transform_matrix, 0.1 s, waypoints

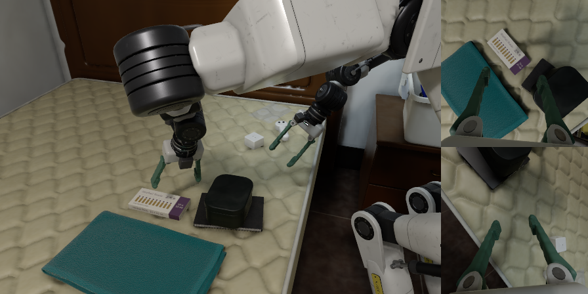R 529 188 108, 21 52 -83, 85 33 42, 68. L 494 578 164, 40 8 -91, -7 -99 -12, 112. Camera -293 789 772, 77 -35 -53, -42 -91 -3
right matrix: -0.491 0.846 0.206 0.529 0.788 0.331 0.519 0.188 0.371 0.417 -0.829 0.108; gripper: 0.068
left matrix: 0.915 -0.074 0.397 0.494 -0.115 -0.990 0.080 0.578 0.387 -0.119 -0.915 0.164; gripper: 0.112

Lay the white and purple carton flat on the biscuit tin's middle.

right matrix: -0.490 0.848 0.201 0.529 0.787 0.332 0.520 0.189 0.374 0.413 -0.830 0.108
left matrix: 0.852 0.391 0.348 0.542 0.336 -0.919 0.208 0.597 0.401 -0.061 -0.914 0.134
